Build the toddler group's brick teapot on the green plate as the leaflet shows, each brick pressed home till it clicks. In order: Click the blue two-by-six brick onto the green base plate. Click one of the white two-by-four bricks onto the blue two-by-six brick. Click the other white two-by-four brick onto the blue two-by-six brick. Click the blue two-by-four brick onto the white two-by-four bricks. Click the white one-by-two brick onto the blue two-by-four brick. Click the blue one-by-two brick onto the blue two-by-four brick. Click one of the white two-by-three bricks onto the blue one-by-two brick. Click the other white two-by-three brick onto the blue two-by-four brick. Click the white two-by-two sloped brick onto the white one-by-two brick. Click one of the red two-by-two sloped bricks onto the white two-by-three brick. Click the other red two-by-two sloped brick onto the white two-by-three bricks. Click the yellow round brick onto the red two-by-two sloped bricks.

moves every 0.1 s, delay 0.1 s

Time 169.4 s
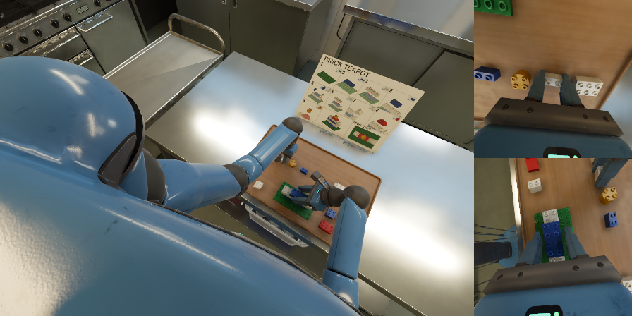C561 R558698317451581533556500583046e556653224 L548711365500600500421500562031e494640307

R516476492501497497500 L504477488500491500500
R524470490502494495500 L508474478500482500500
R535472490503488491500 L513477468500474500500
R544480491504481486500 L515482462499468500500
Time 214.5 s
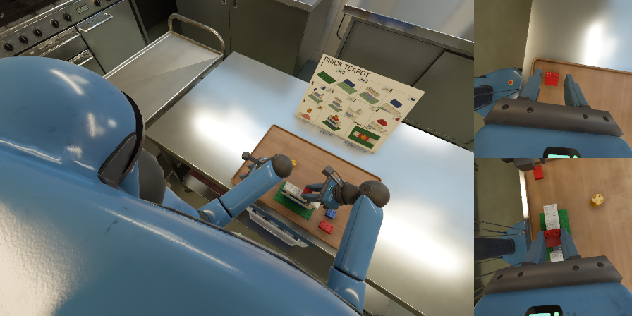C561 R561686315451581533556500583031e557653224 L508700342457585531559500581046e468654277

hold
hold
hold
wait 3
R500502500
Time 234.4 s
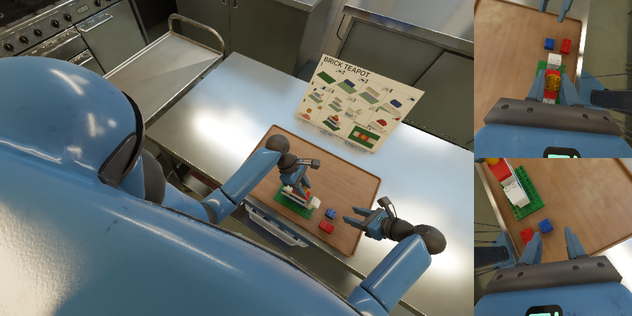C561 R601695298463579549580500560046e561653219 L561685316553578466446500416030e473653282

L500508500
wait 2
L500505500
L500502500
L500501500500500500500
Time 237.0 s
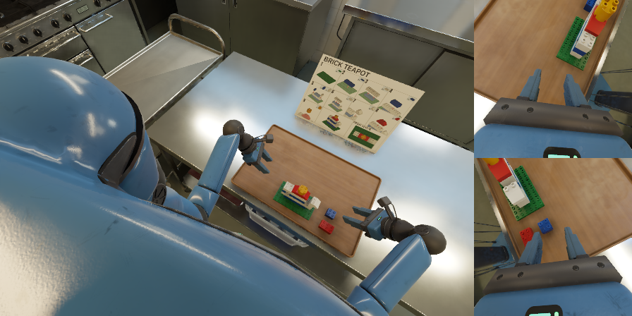C561 R601695297463579549580500560046e561653218 L529694347560578483474499403046e465653282

L491506509501497501500
L496503504
hold
L500500500500500500500
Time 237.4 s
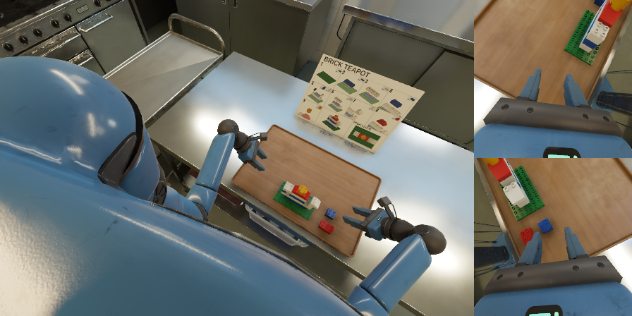C561 R601695297463579549580500560046e561653218 L526695350560579486477500403046e465653283

hold
hold
hold
hold
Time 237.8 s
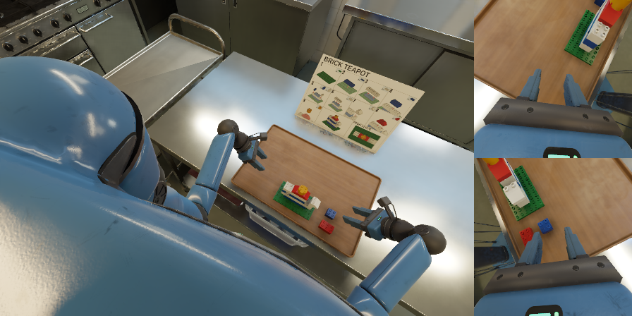C561 R601695297463579549580500560046e561653218 L526695350560579486477500403046e465653283

hold
hold
hold
hold
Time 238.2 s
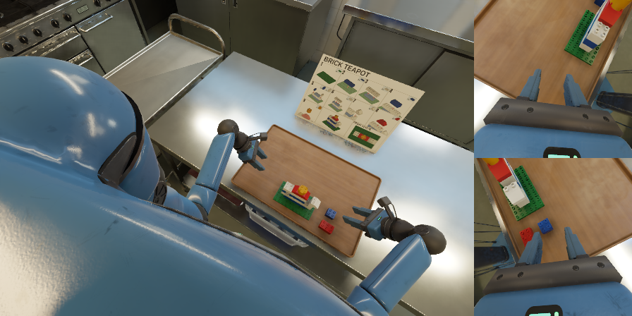C561 R601695297463579549580500560046e561653218 L526695350560579486477500403046e465653283

done
